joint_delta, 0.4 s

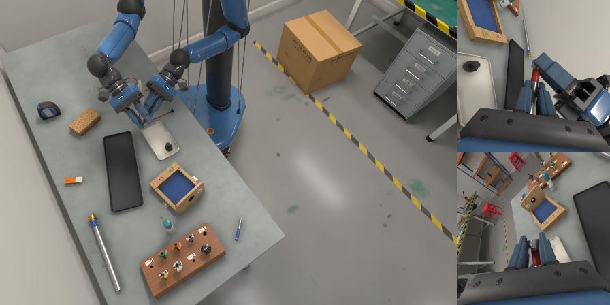R joints -39 38 63 45 -68 157, 517 329 182, -3 82 -57, 83 -30 -47, 24. L joints 4 -25 128 -20 -34 -99, 481 286 168, 91 25 -33, 40 -39 83, 15. Torso joints 685. Base. Camera 705 900 977, -35 -33 -88, -72 69 3

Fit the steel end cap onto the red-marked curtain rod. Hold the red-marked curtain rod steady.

R499505492499502501477 L500500500497501504485 B500500500
